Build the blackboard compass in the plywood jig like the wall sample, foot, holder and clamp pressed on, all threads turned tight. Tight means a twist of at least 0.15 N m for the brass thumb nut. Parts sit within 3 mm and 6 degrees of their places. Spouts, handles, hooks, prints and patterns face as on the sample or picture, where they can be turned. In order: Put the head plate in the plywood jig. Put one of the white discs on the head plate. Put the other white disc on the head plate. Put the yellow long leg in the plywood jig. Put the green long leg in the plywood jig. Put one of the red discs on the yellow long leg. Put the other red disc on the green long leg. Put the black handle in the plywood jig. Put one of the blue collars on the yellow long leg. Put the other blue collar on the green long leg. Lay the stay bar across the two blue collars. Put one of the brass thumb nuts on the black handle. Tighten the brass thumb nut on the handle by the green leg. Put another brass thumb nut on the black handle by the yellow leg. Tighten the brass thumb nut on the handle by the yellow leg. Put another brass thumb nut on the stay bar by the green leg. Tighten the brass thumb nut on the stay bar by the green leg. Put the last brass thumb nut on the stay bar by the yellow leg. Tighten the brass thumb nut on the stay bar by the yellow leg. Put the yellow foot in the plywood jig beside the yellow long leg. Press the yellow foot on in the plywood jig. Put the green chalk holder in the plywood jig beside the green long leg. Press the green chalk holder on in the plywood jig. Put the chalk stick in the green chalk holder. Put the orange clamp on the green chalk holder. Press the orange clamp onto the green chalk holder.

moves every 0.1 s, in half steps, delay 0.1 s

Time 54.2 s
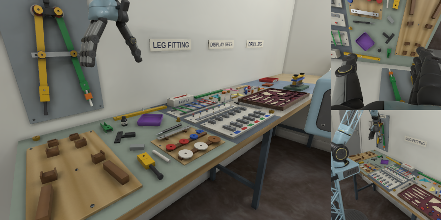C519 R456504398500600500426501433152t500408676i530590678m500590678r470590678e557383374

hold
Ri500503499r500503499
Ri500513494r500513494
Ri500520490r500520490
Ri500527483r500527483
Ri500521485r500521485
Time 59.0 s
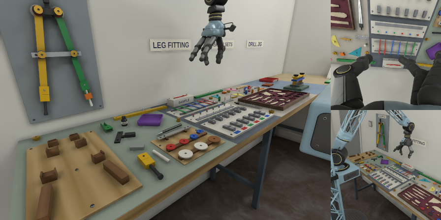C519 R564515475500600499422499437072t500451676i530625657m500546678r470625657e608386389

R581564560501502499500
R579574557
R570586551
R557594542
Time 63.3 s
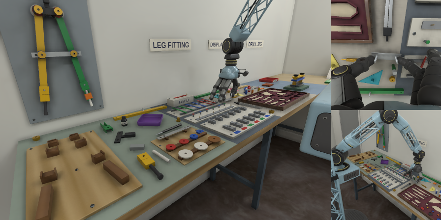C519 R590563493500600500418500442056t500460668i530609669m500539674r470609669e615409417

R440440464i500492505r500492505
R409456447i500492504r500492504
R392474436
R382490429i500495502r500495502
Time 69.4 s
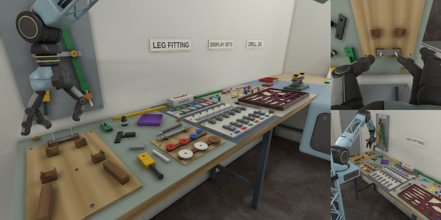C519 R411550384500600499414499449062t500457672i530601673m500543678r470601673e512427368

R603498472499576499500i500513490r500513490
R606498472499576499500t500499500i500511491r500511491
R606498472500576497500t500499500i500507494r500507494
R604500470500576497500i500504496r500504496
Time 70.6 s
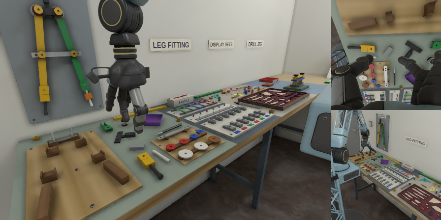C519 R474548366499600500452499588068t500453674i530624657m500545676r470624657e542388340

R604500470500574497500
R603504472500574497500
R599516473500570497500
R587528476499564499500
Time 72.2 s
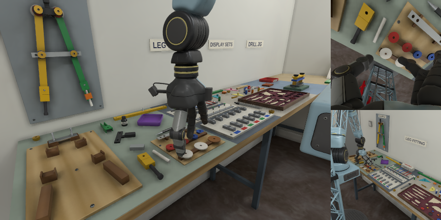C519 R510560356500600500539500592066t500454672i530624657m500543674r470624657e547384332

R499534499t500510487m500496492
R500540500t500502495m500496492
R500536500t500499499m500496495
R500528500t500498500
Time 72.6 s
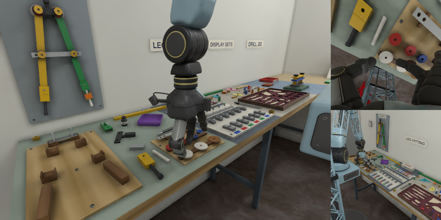C519 R510567356501600500539500592049t500463660i530624657m500535662r470624657e541388335

R500518500t500500499
R500510500t500502497m500499500
Rt500502500
Rt500501503i500499501m500496499r500499501
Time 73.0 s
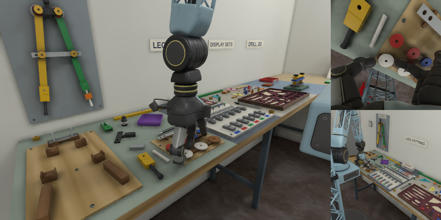C519 R510571356500600500539500592046t500463658i530624657m500533660r470624657e537391337

Rt500500501i500501500m500500501r500501500
Rm500499500
Rt500500498
Rt500504499m500495500
hold
Rm500495500
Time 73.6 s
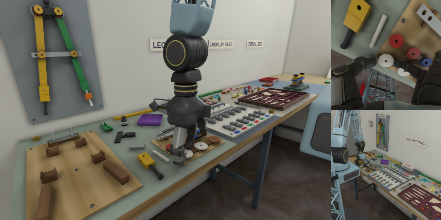C519 R510571356500600500539500592042t500465658i530625657m500530660r470625657e537391338

R501500499t500505500m500495500
Rt500505500m500494500
Rt500500499m500494499
Rt500500499m500493499
hold
Rm500493498
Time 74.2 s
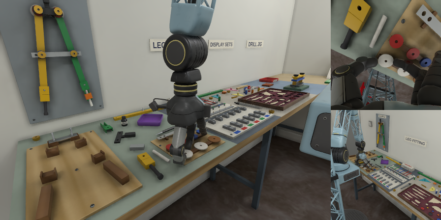C519 R510571356500600500539500592038t500467658i530625657m500528662r470625657e538391337

Rm500493498
hold
Rm500493498
hold
Rm500492498
hold
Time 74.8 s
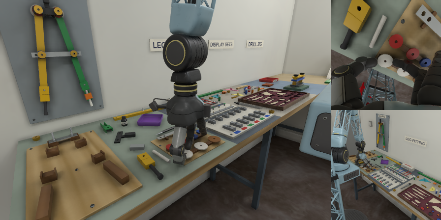C519 R510571357500600500539500592037t500467658i530625657m500527662r470625657e538391338

hold
Rm500492498
hold
hold
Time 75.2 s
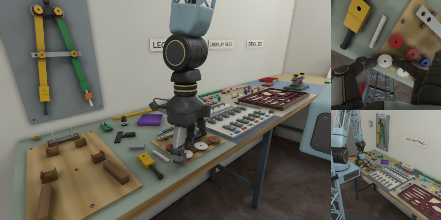C519 R510571357500600500539500592037t500467658i530625657m500526662r470625657e538391337

Rm500492498
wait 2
Rm500491497
hold
Rt500502499m500495497
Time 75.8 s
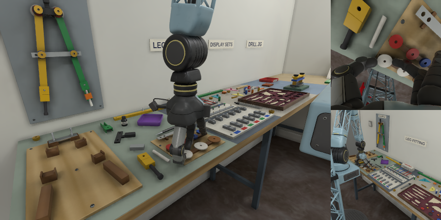C519 R510571357500600500539500592036t500467658i530625657m500526663r470625657e538391337

Rt500504499i500498502m500493496r500498502
Rt500506498i500495505m500489494r500494505
Rt500507498i500492506m500487494r500493506
Ri500492507r500492506
R504492499t500506498i500492506r500492506
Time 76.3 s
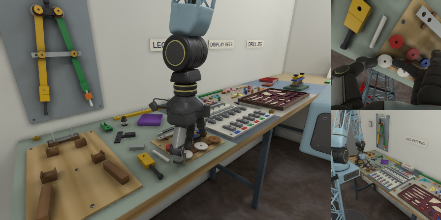C519 R510571356500600500539500592036t500467658i530618662m500526662r470619662e538391338

R504482499i500492506r500492506
R504462496i500492505r500492505
R496446499i500492505m500492496r500492505
R477432503500498500500t500503499i500493504m500495498r500492505
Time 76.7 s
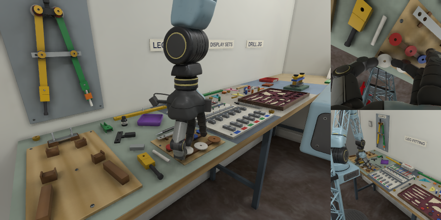C519 R510565356500600500539500592031t500469658i530609669m500523661r470609669e541388335

R458426509500496500500r500494503
R432432515500494500500t500504498
R414446520500492500500i500497501m500494498r500497501
R400462523500490500500t500505497i500496502m500493497r500496502
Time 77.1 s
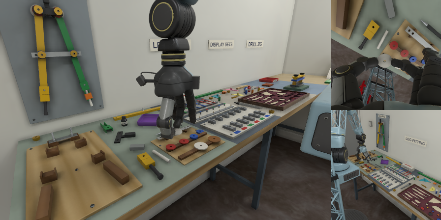C519 R500551358500600500536500593030t500469658i530603672m500523661r470601673e550382329

R394474523500490500500t500504498i500495502m500494498r500496502
R391486523500490500500t500503498i500499501m500496498r500499500
R390494524500490500500i500503499r500504498
R391498525500490500500m500495497
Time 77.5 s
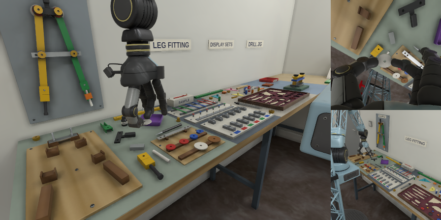C519 R475546364500600500529500596031t500470658i530601674m500523661r470599674e540388329

R393500524500490500500t500504498i500500499m500494497r500501500
R393500524500490503500i500498501m500493497r500497502
R391502523500490503500t500505498i500496502m500492497r500495502
R393500524500490503500i500495502m500491497r500495502
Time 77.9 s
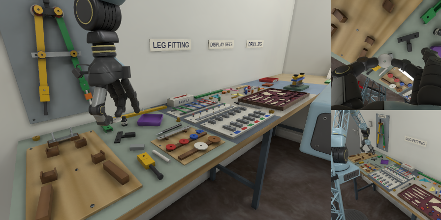C519 R456546368501600500522500597031t500469658i530601673m500523661r470600674e531395331

R391500523501490501500
R393500524500490503500i500497501r500498501
R393500524499490501500
R391500525499490501500
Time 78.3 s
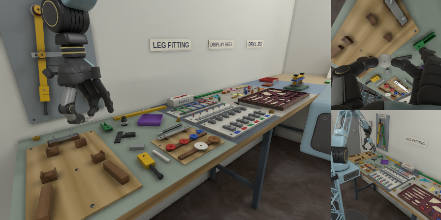C519 R434546373501600500515500599030t500469658i530596676m500523662r470596676e519406334

R393500524501490501500
R397502523500492503500i500499501m500492496
R404502521500492503500
R421508518500494503500
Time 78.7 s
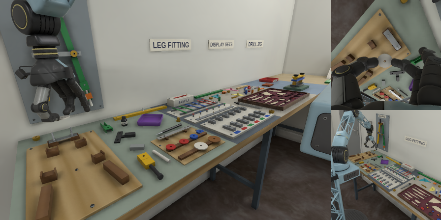C519 R410546379501600500508500600030t500469658i530595676m500523662r470595676e505425340

R441514512500494503500
R465518508
R485516504
R496510501t500504498m500494497
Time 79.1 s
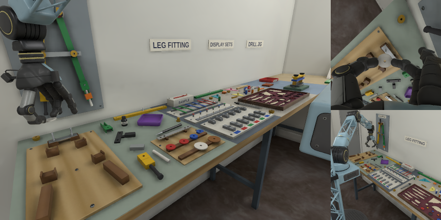C519 R401549380501600500505500600030t500469658i530595676m500523662r470595676e500434342

Rt500503499i500504498m500496498r500503499
Ri500507496r500507497
Ri500509495r500508496
Ri500508496r500507496
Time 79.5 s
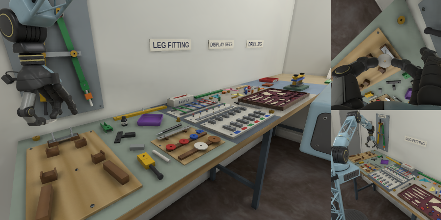C519 R401550380500600500505500600030t500469658i530599674m500523662r470600674e500435343

hold
Ri500503498r500504498
hold
R500500500
R500506500501500501500
R500514500503500506500
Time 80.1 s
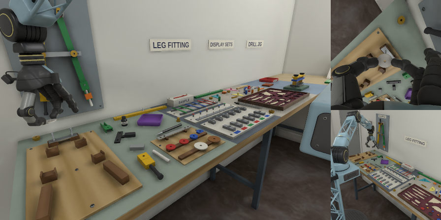C519 R401550380500600500505500600030t500470658i530606670m500523662r470607670e500434343

R501528501506500508500
R501536501506500511500
R501536501506500508500
R500528500503500506500
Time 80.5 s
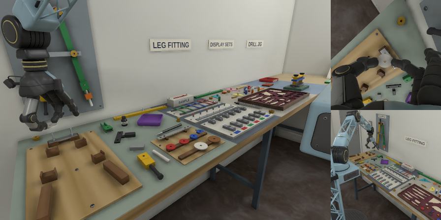C519 R401555381495600503505497600030t500470658i530606670m500523662r470607670e500434341

R500520500r500499500
R500516500
R501516501
R503520500i500501500r500501499
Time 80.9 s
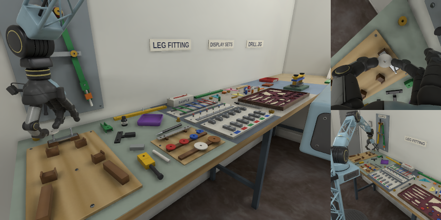C519 R400560381492600504505496600030t500470658i530606670m500523662r470606670e500435341

R501526501
R500528500
R500524500
R500518500
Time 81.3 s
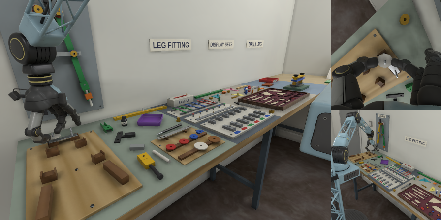C519 R401565381493600504505496600030t500470658i530608670m500523662r470607670e498437341

hold
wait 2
Rt500502499m500497499
Rt500501500m500499500
R501496501t500499500m500501500
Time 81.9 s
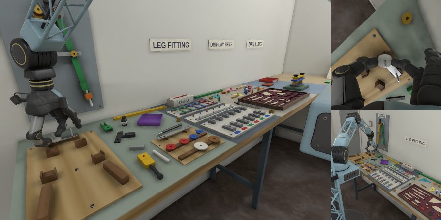C519 R400567381492600504505496600030t500470658i530607670m500523661r470607670e498438341

R503494500
R503488497t500498500m500502500
R504482493t500496500i500508494m500506499r500509495
R506466494t500495500i500513491m500508499r500511493
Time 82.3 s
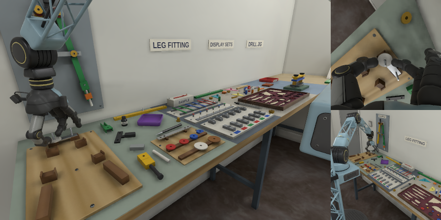C519 R401566380492600504505496600033t500468658i530608670m500525662r470607669e499437341

R507450498t500497500i500513490m500506499r500512491
R524442498499504499500t500499500i500509493r500509493
R548446497500508497500t500501500i500505496r500507494
R579468493500514494500i500503497
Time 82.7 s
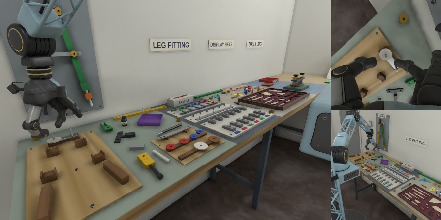C519 R403557380492600504506496600043t500465657i530621660m500531660r470621660e501431340

R597486492498516493500
R606498492497518494500i500501499r500501499
R607498493497518494500i500505496
R607498490498518493500i500505496
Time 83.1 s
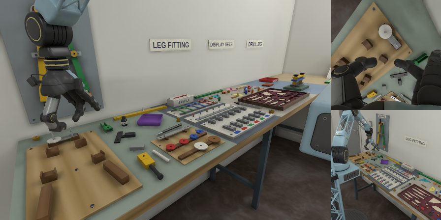C519 R421553378496600504517497599042t500466657i530620661m500532660r470624657e510417336

R607500487497518492500i500502498
R607502487497518492500
R610500490497518492500i500501499
R607500490497518494500
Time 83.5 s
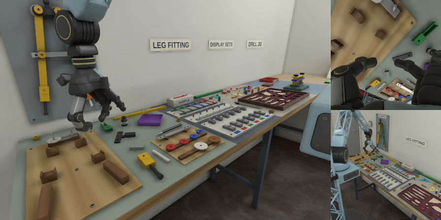C519 R446553376501600502531498595042t500466657i530622659m500532660r470624657e521404333

R607500490497518494500i500503497
R607500490496518493500
R607498490496518493500
R609498489496516493500
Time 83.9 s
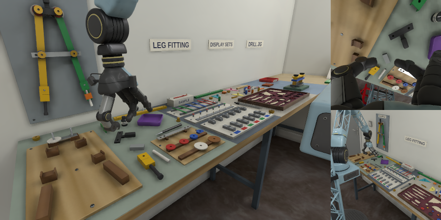C519 R468553373504600499543499590042t500466657i530622659m500532660r470624657e531395333

R609500489497516494500
R607500490497518494500
R607500490496518493500
R607500490496518493500
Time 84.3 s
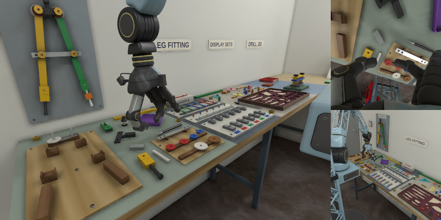C519 R488553371506600497553499585042t500466657i530622659m500532660r470624657e538390333

R607500490496518493500
R603502489496516496500
R596506490496516496500
R576516493496512496500
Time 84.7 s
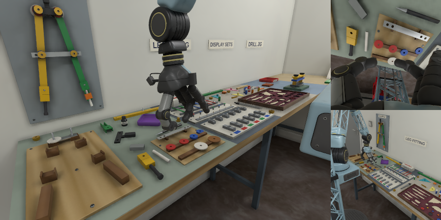C519 R510553368509599493563500578042t500466657i530622659m500532660r470624657e547384334

R552524495499508496500
R527526498500504497500
R513520498
R503512500
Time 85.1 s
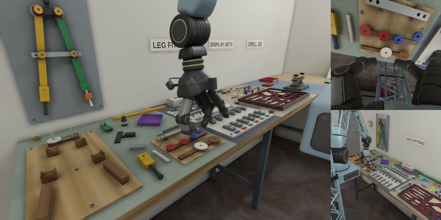C519 R522558367510599491568500573042t500466657i530622659m500532660r470624657e548384337

Re490504496
hold
hold
hold
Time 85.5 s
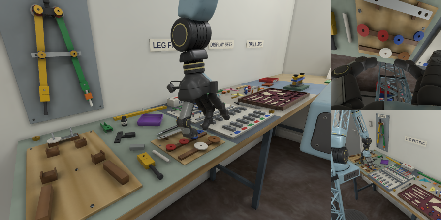C519 R522559367510599491568500573042t500466657i530622659m500532660r470624657e546385337

R500506500t500499501m500501500
R501512499
R501526499t500499500
R503534497
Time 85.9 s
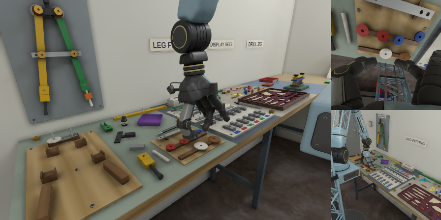C519 R523562367510599491568500573044t500465658i530622659m500532660r470624657e544387339

R503538497
R504536496
R504528499
R503518497
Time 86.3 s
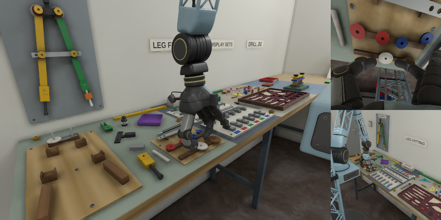C519 R523569366510599491568500573044t500465658i530622659m500532660r470624657e538391343

R501508499
hold
hold
hold
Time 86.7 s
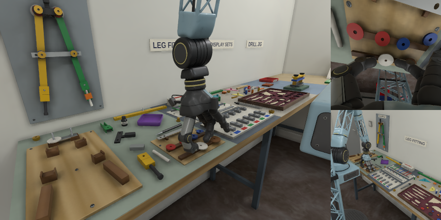C519 R523570366510599491568500573044t500465658i530622659m500532660r470624657e537392343

Rt500503500i500502498m500498499
Rt500507500m500495499
Rm500495500
Ri500503497m500495500
Rt500503500m500495500
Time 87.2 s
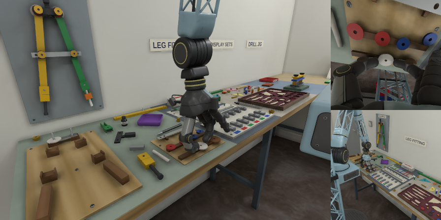C519 R523570366510599491568500573034t500471658i530621660m500528660r470624657e537392343

Rt500498500m500499500
Rt500500499i500503497m500497499r500499501
Rt500503498i500499500m500494497r500495505
Rt500505498i500495504m500492497r500493506
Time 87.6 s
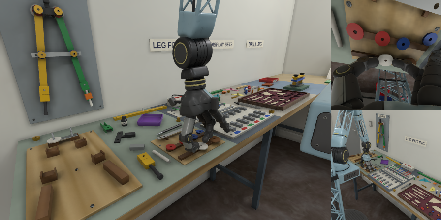C519 R523570366510599491568500573031t500471658i530620661m500525660r470624658e537392343

Rt500501500i500506495m500499500r500501499
Rt500502499i500507494m500496499r500501499
Rt500504498i500502498m500493497r500495504
Ri500494505m500492497
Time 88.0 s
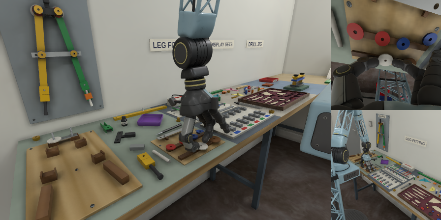C519 R523570366510599491568500573031t500471658i530621660m500525660r470621660e537392343

R500492500t500505498i500492506r500492506
R500482500i500492506r500492506
R500462500i500492506r500492505
R496446501499500499500i500492505r500492505
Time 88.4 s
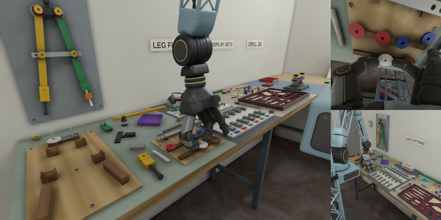C519 R523566366510599491568500573031t500471658i530611668m500525660r470610669e540389341

R477430503499496499500i500495503r500493504
R456424508500492500500r500492504
R431432514500488500500i500496502
R413446518500484500500r500494503
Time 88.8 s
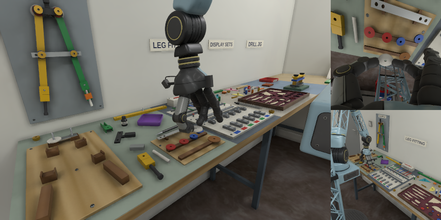C519 R515552368510599491565500576031t500471658i530605672m500525660r470600674e549383334

R396464521500482497500i500495502r500494503
R390476521500480500500i500496502
R390488521500480500500i500495502
R390494521500480500500i500495502
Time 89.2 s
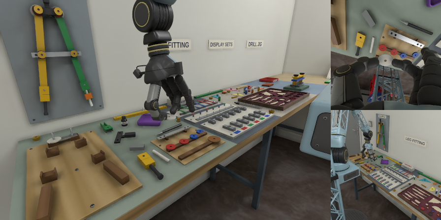C519 R497546371512599492555500584031t500471658i530600674m500525660r470595676e544385332

R390500521500480500500
R390500521500480503500
R391500523500482503500
R390500521500480503500
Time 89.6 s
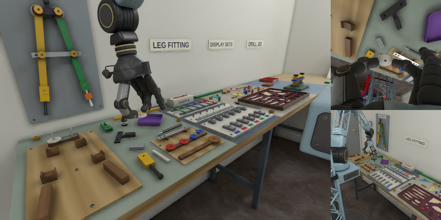C519 R471546377514599494541500591031t500471658i530596676m500525660r470595676e530396334

R389502520499480501500
R390502521499480501500
R391500523500480503500
R390500521500480503500
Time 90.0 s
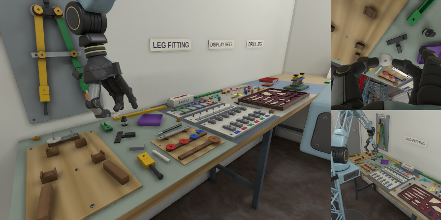C519 R448546381514599496527500596031t500471658i530596676m500525660r470595676e518407338

R390500521501480501500
R391502523501482501500
R396502521500482503500
R404502521500482503500
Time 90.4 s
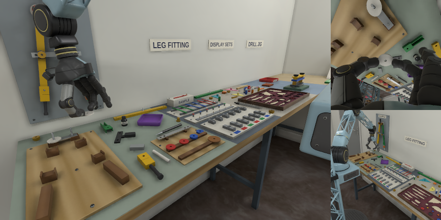C519 R426546386515599498514500599031t500471658i530596676m500525660r470595676e507422342

R420506517500486503500
R438514512500490503500
R465518508500494503500
R485518504
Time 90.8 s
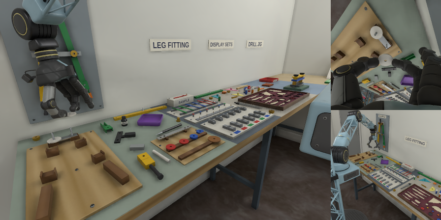C519 R413548388514599499506500600031t500471658i530596676m500525660r470595676e501433345

hold
R500504500
hold
hold
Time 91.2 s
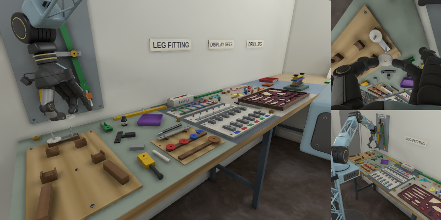C519 R412550389514599499506500600031t500471658i530596676m500525660r470595676e500436346

hold
R500506500
R499514501
R499528501
R499536501
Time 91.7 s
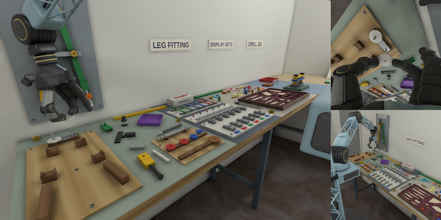C519 R412551389513599499506500600031t500471658i530596676m500525660r470595676e500436346

R500536500
R500528500
R500520500
R500516500
